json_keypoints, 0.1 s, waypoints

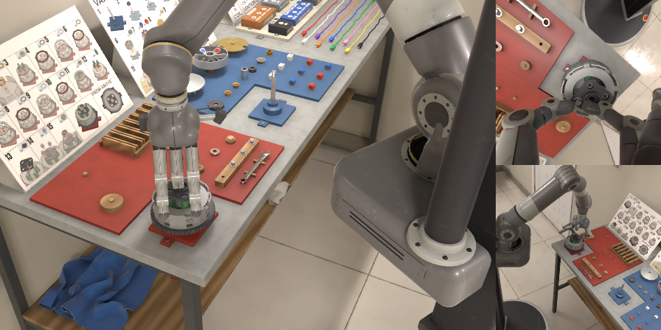R 475 279 112, 0 0 -100, -89 46 0, 11, tips 0 -19 158, 30 125 157, 0 16 160, -30 125 157. Base. Camera -366 689 862, 65 -45 -61, -57 -82 1
{"arm": {"points": [475.1, 278.5, 231.9, 489.2, 271.4, 111.9, 461.4, 285.7, 111.9], "thumb": [0.0, -18.6, 157.7], "index": [30.3, 124.9, 156.6], "middle": [0.0, 15.9, 160.2], "ring": [-30.3, 124.9, 156.9]}, "base": [0.0, 0.0, 0.000]}

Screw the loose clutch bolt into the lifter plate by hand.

{"arm": {"points": [474.6, 278.3, 230.1, 489.7, 284.3, 110.1, 459.5, 272.4, 110.1], "thumb": [0.0, -18.9, 157.8], "index": [30.3, 124.8, 156.7], "middle": [0.0, 16.0, 160.2], "ring": [-30.3, 124.1, 156.8]}, "base": [-1.0, 0.0, 0.001]}
